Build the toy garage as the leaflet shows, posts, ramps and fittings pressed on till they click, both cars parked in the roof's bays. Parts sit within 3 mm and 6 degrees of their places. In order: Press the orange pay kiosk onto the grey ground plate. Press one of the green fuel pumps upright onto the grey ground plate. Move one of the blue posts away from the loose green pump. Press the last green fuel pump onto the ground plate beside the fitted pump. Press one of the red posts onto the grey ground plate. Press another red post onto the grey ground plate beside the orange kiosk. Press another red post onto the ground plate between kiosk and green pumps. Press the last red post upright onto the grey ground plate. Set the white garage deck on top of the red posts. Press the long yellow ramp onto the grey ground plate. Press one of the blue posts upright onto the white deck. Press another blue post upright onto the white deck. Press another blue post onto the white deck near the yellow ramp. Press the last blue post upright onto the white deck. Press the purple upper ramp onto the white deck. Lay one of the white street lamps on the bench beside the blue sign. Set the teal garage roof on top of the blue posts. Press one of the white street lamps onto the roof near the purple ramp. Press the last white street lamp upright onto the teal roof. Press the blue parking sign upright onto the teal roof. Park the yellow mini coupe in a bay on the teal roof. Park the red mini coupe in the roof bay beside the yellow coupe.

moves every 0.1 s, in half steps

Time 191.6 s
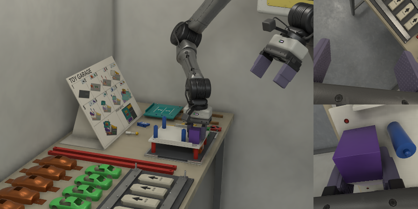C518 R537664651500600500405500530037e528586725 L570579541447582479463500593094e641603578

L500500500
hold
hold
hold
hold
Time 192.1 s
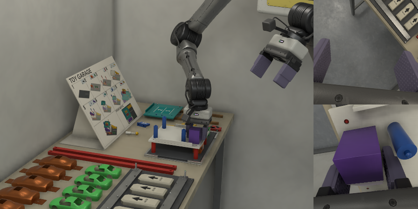C518 R537664651500600501405500530047e528586725 L570579541447582479463500593094e641603578

R500490500
R500478500
R500458500
R500442502
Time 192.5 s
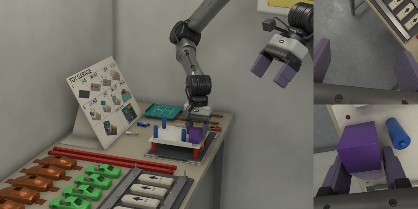C518 R537661651500600501405500530047e527584726 L570579541447582479463500593094e641603578

R497428506500502500500
R495424511498506500511
R490432533498514502500
R483448558496520501500
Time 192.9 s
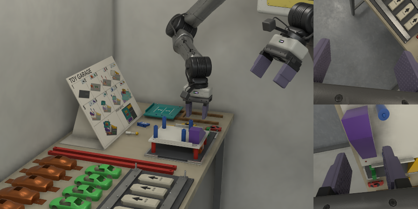C518 R536643654499600500406500535047e523578733 L570579541447582479463500593094e641603578

R473466585492530503500
R467478607489540505500e490400597
R463484616489542507500
R461484618491542507500
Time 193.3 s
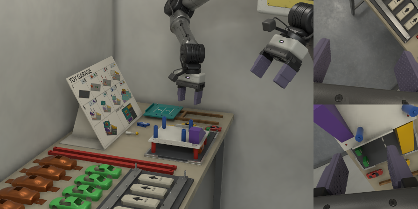C518 R529637676495600494419500559058e521557753 L570579541447582479463500593094e640603578

R461484618491544507500
R461484618491544509500
R459486618493544511500
R461486618493544509500
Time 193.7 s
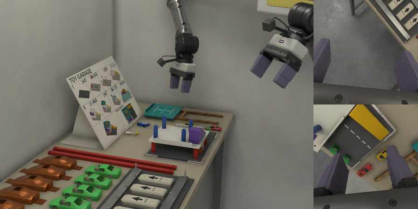C518 R521634702485598490443499582058e518529762 L570579541447582479463500593094e640603578

R461486618493544509500
R461484620495544511500
R461484620497544512500
R463486620497544512500
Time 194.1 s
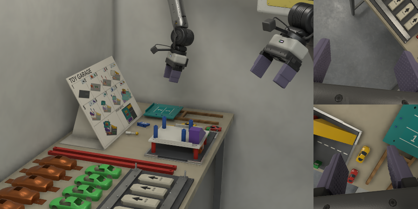C518 R513631725476597492469500595058e513509760 L570579541447582479463500593094e641603578

R466486609499540512500
R471488591499534510500
R478492564499524506500
R487496539500516504500
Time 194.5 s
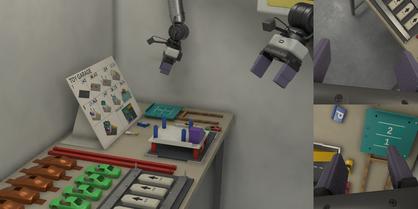C518 R506628749467594499497500600058e514503760 L570579541447582479463500593094e641603578

R494498517
hold
hold
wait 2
L500504500
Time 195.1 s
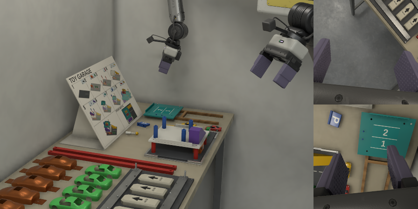C518 R505627751466594500501500600058e514503760 L570579541447582479463500593094e641603578

R500498500e500500498 L500510500e500510500
Re500498496 L500516500e498518500
Re501498494 L500520500e498522500
Re499498494 L500522500e498524500
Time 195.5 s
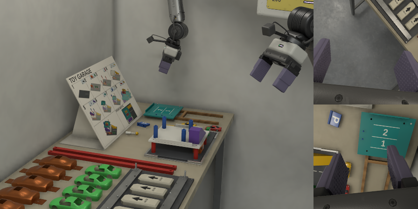C518 R505627751466594500501500600058e514503759 L570582541447582479463500593094e641606579

Re501498492 L500528500e500528500
Re501498492 L500532500e500532498
Re501498490 L500536500e500536498
Re503498488 L500538500e498538500
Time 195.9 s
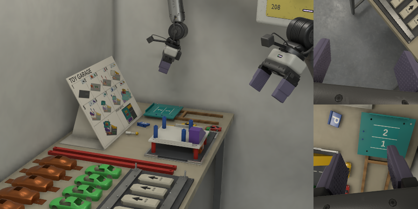C518 R505627751466594500501500600058e515502758 L570589541447582479463500593094e641613579

Re505498489 L500538500e498540500
Re507498489 L500540500e500540500
Re509498489 L500542500e502540500
Re511498489 L500544500e502540502
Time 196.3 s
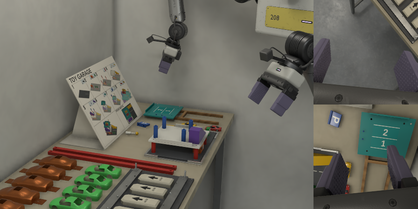C518 R505627751466594500501500600058e516502755 L570598541447582479463500593094e641622579

R500500500e511498489 L500544500e502542502
Re513500490 L500542500e500542500
Re515500490 L500540500e500542498
Re517500490 L500538500e498540498
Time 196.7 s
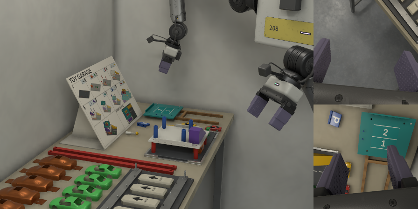C518 R505627751466594500501500600058e519502753 L570608541447582479463500593094e641631579

Re519500490 L500536500e496538498
Re519500490 L500532500e496536498
Re517502492 L500528500e496532498
R500502500e515502494 L500524500e498526500
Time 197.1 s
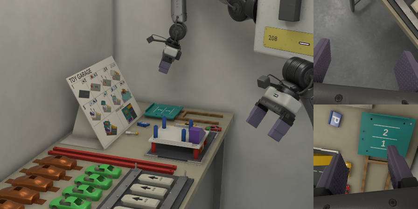C518 R505627751466594500501500600058e523502750 L570614541447582479463500593094e640639578

Re512502498 L500520500e500520500
L500516500e502514500
L500512500e502510500
hold
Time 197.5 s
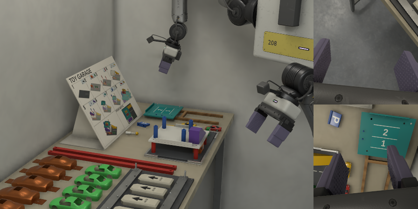C518 R505627751466594500501500600058e525502750 L570619541447582479463500593094e640642578

hold
R498502500502500502500
R493502505505502507500
R484504512508502513500e490510499
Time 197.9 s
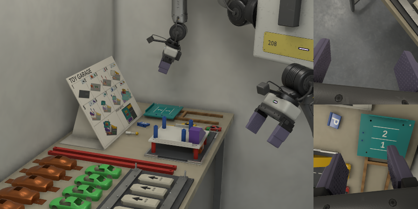C518 R505627751464593502501498600058e524503749 L570619541447582479463500593094e641642578

R467506522517500524500e489522509
R451508536526500533500e488534519
R436510548528500534500e496544532
R422512557526500531500
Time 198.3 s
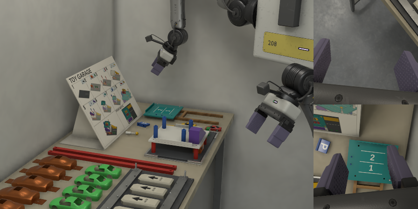C518 R494629759445582517503482598058e523510753 L570619541447582479463500593094e640643578

R411516564517500522500
R407520567509498511500
R405522569
R405522567498500498500
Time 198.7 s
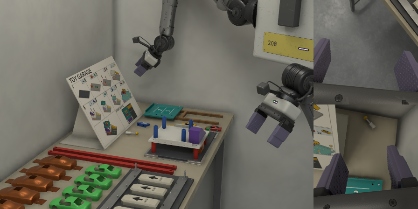C518 R477633772437574523505474596058e521520758 L570619541447582479463500593094e640643578

R410522561489502489500e510546531
R420522559482502480500e517554538
R433526550476500469500
R447532538472500462500
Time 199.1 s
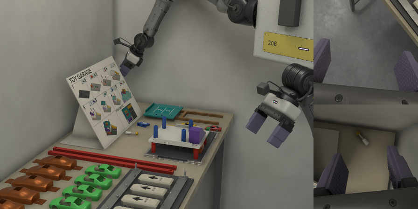C518 R458638785445582516503483598058e523532765 L570619541447582479463500593094e641643578

R465542526476500467500e481580506
R480552516481498475500e477576493
R489566505490498487500e479576491
R496574501
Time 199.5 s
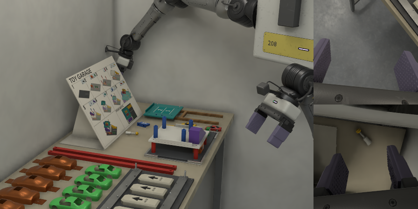C518 R451650790465594500500500600058e519549765 L570619541447582479463500593094e640643578

R500578500
R502576500
R502568500
R502558500
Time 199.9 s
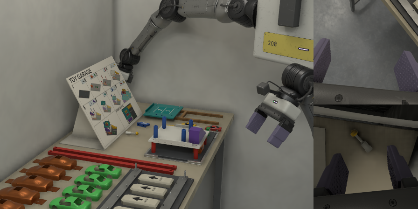C518 R451665790465594500500500600058e516564761 L570619541447582479463500593094e640643578

R500542502
R500524502
R500510500
hold
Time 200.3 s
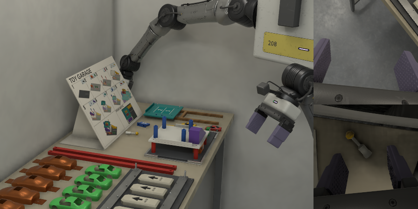C518 R451673790465594500500500600058e515570759 L570619541447582479463500593094e640643578

R500500500
hold
hold
R496508500
R492516499
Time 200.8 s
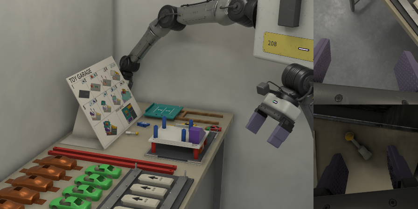C518 R450674790465594500500500600058e515571759 L570619541447582479463500593094e640643578

R488526499
R486530500500502498500
R492524499
R496514500
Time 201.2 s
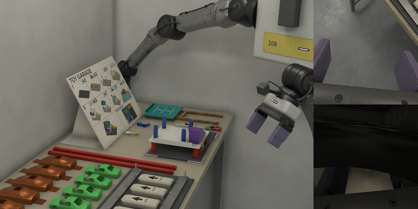C518 R448679790466594501501500600058e514581755 L570619541447582479463500593094e640643578

hold
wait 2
R500500500500500500460
R500500500500500500460
R500500500500500500460
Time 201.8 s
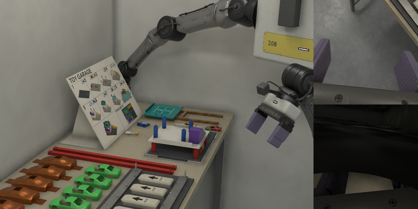C518 R448680790466594501501500600058e514582755 L570619541447582479463500593094e640643578

hold
R500500500500500500460
R500500500500500500461
hold
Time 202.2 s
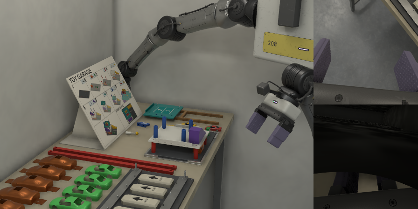C518 R448680790466594501501500600022e514582755 L570619541447582479463500593094e640643578

hold
hold
hold
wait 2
R500496500 L500498500
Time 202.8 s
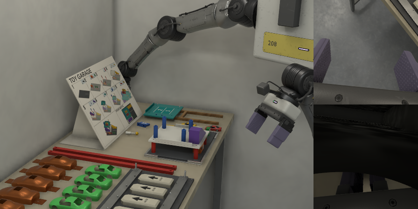C518 R448680790466594501501500600012e514582755 L570619541447582479463500593094e640643578

R500488500e500490500 L500488500e500488502
R500476502e500478498 L500476500e502474502
R500464500e500466498 L500464500e502464500
R500456498e500452502 L500456500e496458498
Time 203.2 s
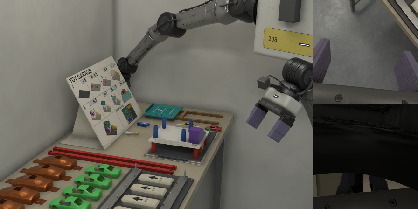C518 R448675790466594501501500600012e514577755 L570614541447582479463500593094e640638578

R500448500e499444506 L500448500e493456495
R500454500e500452504 L500454500e496458498
R500460500e500460500 L500460500e500460500
R502462500e500462500 L500462500e500460500
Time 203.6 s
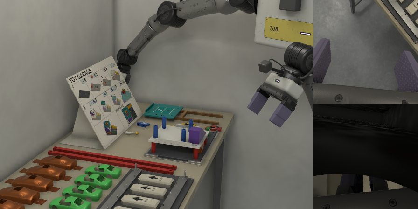C518 R448665790466594501501500600012e514566755 L570604541447582479463500593094e639628578

R500458500e500458500 L500460500e500460500
R500458500e500458500 L500460500e500460500
R500458500e500460500 L500458500e500458500
R500460500e500462498 L500460500e502458500
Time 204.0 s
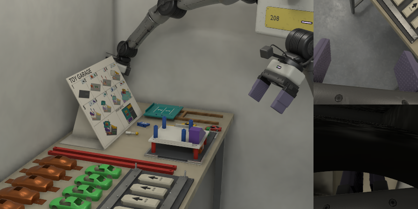C518 R448656790466594501501500600012e514557756 L570595541447582479463500593094e639619578

R500460500e500460498 L500460500e500458500
R500460500e500460500 L500460500e500460500
R500460500e500462500 L500460500e500460500
R500460500e500462500 L500460500e502460500
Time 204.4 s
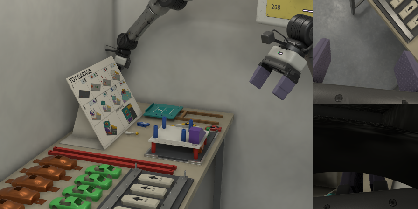C518 R448646790466594501501500600012e514548755 L570585541447582479463500593094e639610578

R500464500e500466498 L500464500e504460502
R500472500e501476494 L500472500e507462507
R500482500e501488494 L500482500e507476507
Re500496498
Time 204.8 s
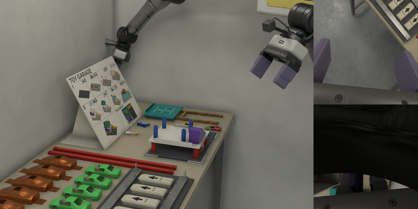C518 R448640790466594501501500600012e514542754 L570579541447582479463500593094e641603579

hold
hold
hold
hold
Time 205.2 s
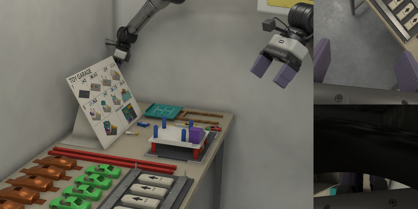C518 R448640790466594501501500600012e514542755 L570579541447582479463500593094e640603579

R509506495
R519512490502500502500
R537524480504500502500
R556534471506502501500
